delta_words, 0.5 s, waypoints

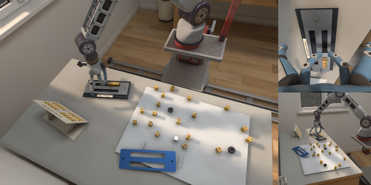R -271 697 586, 0 100 0, 11 0 99, 126, tips 18 -98 131, 18 104 128, -18 15 149, -18 -15 149. Camera 758, -7 82 57, 100 8 0

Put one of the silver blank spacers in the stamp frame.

R right 1 down 6 tipright 2i500500501m500489497r500510496
